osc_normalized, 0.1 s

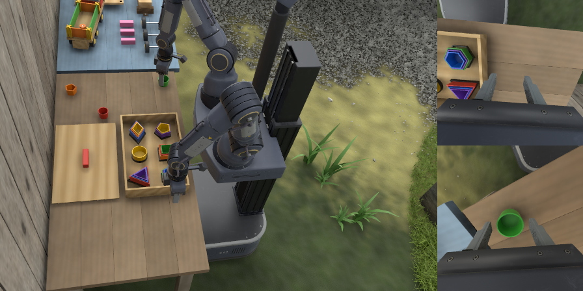R 260 -393 41, 0 1 -100, 38 93 0, 69. L 300 280 132, 0 0 -100, 0 100 0, 50. Base. Camera 482 1043 1439, -23 -58 -79, -97 19 14

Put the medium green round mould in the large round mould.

[0.002, 0.000, 0.000, -0.007, -0.001, 0.000, -0.26, 0.000, 0.000, 0.000, 0.000, 0.000, 0.000, 0.09, 0.000, 0.000, 0.000]
